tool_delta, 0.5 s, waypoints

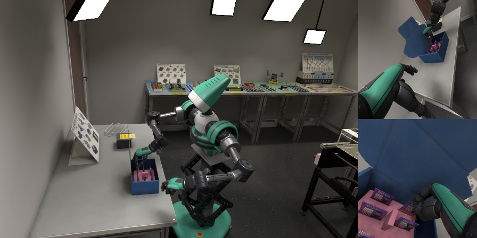R -192 905 1329, -21 98 -4, -97 -21 -9, 0, tips 15 42 123, 24 53 126, 6 55 126, -10 43 56, -22 42 51. L 30 823 975, -16 98 12, 80 20 -56, 96, tips 15 12 123, 23 -106 124, 6 -106 125, -10 -40 66, -21 -39 60. Base. Camera 1845, 3 40 92, 100 -7 0

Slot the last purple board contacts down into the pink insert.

R500499514500500500500t502512496i498493497m500495498r500500500l500500500 L500500500500500500500t500500500i500500500m500500500r500500501l501500500 B500500500
